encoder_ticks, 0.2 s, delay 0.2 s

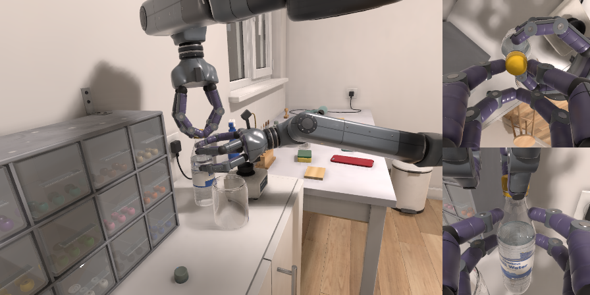R joints 3 3 -20 103 32 -25 63, 757 -5 155, 83 54 -14, 54 -84 0, 32, tips 22 -25 174, 22 26 174, -22 35 175, -22 -36 175. L joints 86 9 -80 42 -101 97 -104, 744 14 227, -6 6 -100, -72 -69 0, 24, tips 23 21 175, 22 -22 176, -22 -6 171, -22 7 171. Torso joints 689. Camera 408 547 390, 44 -84 -32, -89 -44 -7
2081,2086,1817,3221,2414,1759,2765,32,22,-25,174,22,26,174,-22,35,175,-22,-36,175,3023,2148,1133,2525,904,3157,867,24,23,21,175,22,-22,176,-22,-6,171,-22,7,171,689

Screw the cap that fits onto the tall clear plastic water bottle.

2083,2095,1813,3222,2425,1760,2761,17,22,-9,167,22,2,166,-22,1,163,-22,-2,163,3023,2149,1134,2527,905,3156,864,11,22,5,171,22,-9,172,-22,11,162,-22,-9,162,689
